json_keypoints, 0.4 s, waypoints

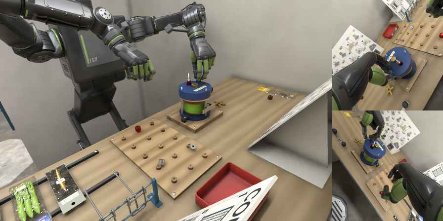R 384 -7 174, -1 0 -100, 91 42 0, 13, tips 18 27 106, 18 67 108, 6 43 74, -10 40 66, -22 39 60. L 466 205 152, 0 0 -100, -89 46 0, 12, tips 20 -33 124, 24 -64 125, 5 -57 124, -10 -42 56, -22 -42 51. Base. Camera 920 -343 408, -67 55 -49, 66 75 -7
{"right": {"points": [384.9, -7.4, 293.6, 368.8, -13.9, 173.7, 399.2, 0.1, 173.5], "thumb": [17.7, 26.8, 106.4], "index": [17.5, 67.2, 108.1], "middle": [6.4, 43.4, 74.0], "ring": [-10.0, 40.3, 66.1], "little": [-21.6, 38.7, 59.7]}, "left": {"points": [465.7, 204.4, 272.2, 451.3, 212.0, 152.2, 480.0, 197.1, 152.2], "thumb": [20.4, -32.8, 124.1], "index": [23.5, -63.6, 125.4], "middle": [4.8, -56.8, 123.9], "ring": [-9.9, -42.2, 56.0], "little": [-22.0, -41.8, 50.9]}, "base": [0.0, 0.0, 0.000]}

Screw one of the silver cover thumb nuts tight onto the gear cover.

{"right": {"points": [384.8, -7.3, 293.5, 368.7, -13.8, 173.6, 399.2, 0.3, 173.4], "thumb": [17.6, 26.1, 106.5], "index": [17.2, 67.7, 108.0], "middle": [6.4, 43.7, 73.6], "ring": [-10.0, 40.2, 65.8], "little": [-21.2, 38.8, 59.0]}, "left": {"points": [465.2, 202.9, 273.0, 444.8, 199.3, 152.9, 486.3, 207.5, 153.1], "thumb": [15.8, -28.5, 124.3], "index": [23.6, -66.2, 125.1], "middle": [5.8, -65.6, 125.0], "ring": [-9.9, -40.4, 62.0], "little": [-21.1, -39.8, 55.4]}}
